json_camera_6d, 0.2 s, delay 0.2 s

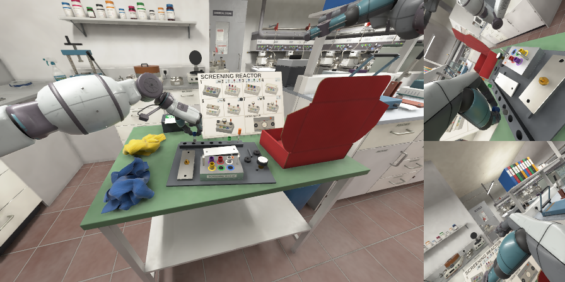R 267 -280 348, -71 -13 70, 61 -60 51, 119, tips 21 -14 152, 30 130 154, 6 130 155. L -81 -39 637, 11 54 83, -99 -2 15, 2, tips 22 -43 153, 24 -75 155, 9 -55 80. Camera 403, 0 -84 -54
{"right": {"position": [0.267, -0.280, 0.348], "rotation": [-0.352, -0.786, -0.509, 0.614, -0.604, 0.508], "gripper": 0.119, "thumb": [0.021, -0.014, 0.152], "index": [0.030, 0.130, 0.154], "middle": [0.006, 0.130, 0.155]}, "left": {"position": [-0.081, -0.039, 0.637], "rotation": [-0.096, 0.841, -0.532, -0.989, -0.021, 0.145], "gripper": 0.002, "thumb": [0.022, -0.043, 0.153], "index": [0.024, -0.075, 0.155], "middle": [0.009, -0.055, 0.080]}}

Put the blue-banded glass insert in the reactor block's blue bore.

{"right": {"position": [0.267, -0.279, 0.348], "rotation": [-0.352, -0.786, -0.509, 0.614, -0.604, 0.508], "gripper": 0.119, "thumb": [0.021, -0.014, 0.152], "index": [0.030, 0.130, 0.154], "middle": [0.006, 0.130, 0.155]}, "left": {"position": [-0.027, -0.027, 0.565], "rotation": [-0.097, 0.840, -0.533, -0.989, -0.022, 0.145], "gripper": 0.000, "thumb": [0.022, -0.053, 0.150], "index": [0.026, -0.065, 0.152], "middle": [0.009, -0.056, 0.078]}}
